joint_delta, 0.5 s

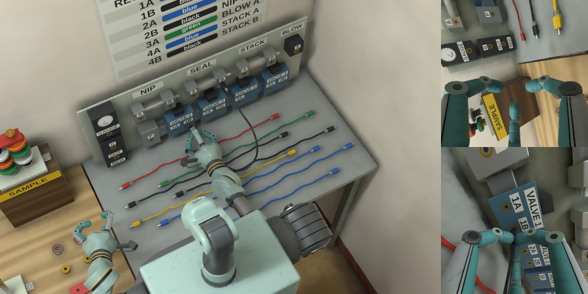R joints 12 3 -3 66 19 9 31, 648 -229 72, 100 -1 -9, 5 -77 64, 5, tips 0 -11 133, 8 5 132, -10 7 133. L joints -6 30 -28 124 5 -52 68, 465 165 140, 87 -23 -42, -47 -23 -85, 41, tips 0 29 133, 25 -14 132, -25 -14 133. Torso joints 509. Base. Camera -333 176 1761, 45 -23 -86, -47 -88 -1

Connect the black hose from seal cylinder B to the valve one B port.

R517500497478499505500501t500517487i481488481m522486479 L501500500498501500500500i500500500m500500499 B500500500
